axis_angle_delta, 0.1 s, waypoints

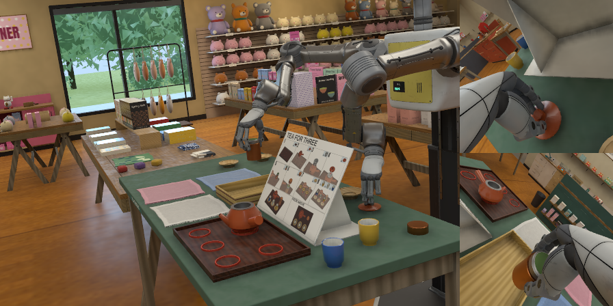R 619 -328 194, 1 0 -100, 96 26 0, 51, tips 13 16 134, 25 82 135, 7 85 136, -11 78 131. L 405 108 34, 0 1 -100, -67 -74 -1, 19, tips 15 -30 134, 26 -66 136, 7 -66 135, -11 -43 72. Base. Camera 1370 1418 593, -34 -92 -21, -92 37 -11

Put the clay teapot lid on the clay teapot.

right position: 0.0 0.0 0.1; rotation: 0.10 0.89 -0.44 0.4; gripper: 3.5; thumb: 0.0 2.1 -0.4; index: -0.2 -1.3 -0.2; middle: 0.0 -0.8 -0.1; ring: 0.0 0.0 0.0
left position: 0.0 -0.1 0.0; gripper: 1.1; thumb: 0.1 -0.4 0.0; index: 0.0 0.6 0.0; middle: 0.0 0.5 0.0; ring: 0.0 0.0 -0.1
base: 0.0 0.0 0.0
